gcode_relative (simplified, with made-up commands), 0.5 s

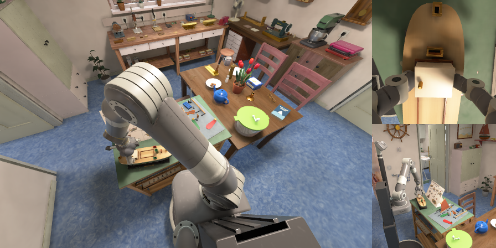R 370 412 112, 4 7 -100, 100 -3 4, 45, tips 0 -35 175, 30 95 176, 0 33 178, -30 101 175. Camera 11 142 870, 56 -12 -82, -20 -98 0

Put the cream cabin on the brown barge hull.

G91 G1 X0.0 Y0.5 Z-4.7 A0.0 B0.0 C0.0 S30.0
M100 (thumb) 0.0 -3.0 0.7
M100 (middle) 0.0 4.6 0.7
M100 (ring) 0.0 -0.3 1.8
